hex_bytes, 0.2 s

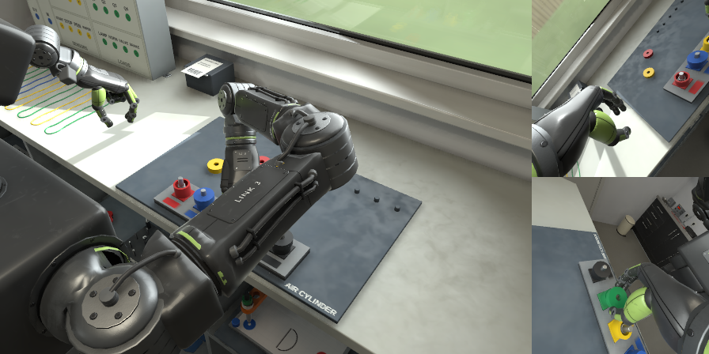R -42 626 628, 0 100 -1, 5 -1 -100, 38, tips 14 19 124, 23 71 125, 6 72 125, -10 43 56, -22 42 51. L -354 551 863, -1 100 -1, -84 -1 -54, 31, tips 15 -24 124, 24 -70 125, 6 -70 125, -10 -40 66, -21 -39 60. Base. Camera 709, -2 65 76, 100 2 0

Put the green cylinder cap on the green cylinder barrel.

7FE806803800800800C20800800800800800800800800800800800800800800800800800800800800800AE6800800800800800800800800800800800800800800800800800800
